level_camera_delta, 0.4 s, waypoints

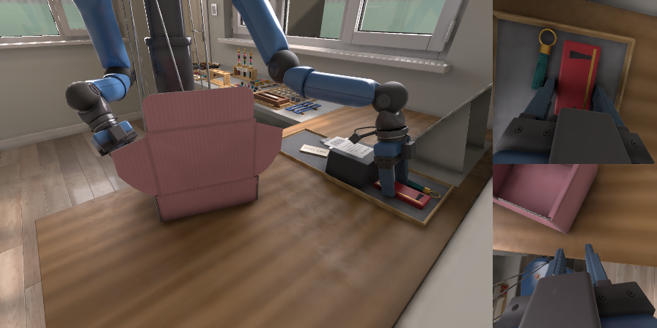R -294 355 550, 55 78 -30, -58 10 -81, 34. L 386 376 504, 22 93 -28, -78 0 -63, 66. Base. Camera 1158, 0 53 85, 100 0 0

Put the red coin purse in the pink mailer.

R500500500 L500501499500500500484 B500500500
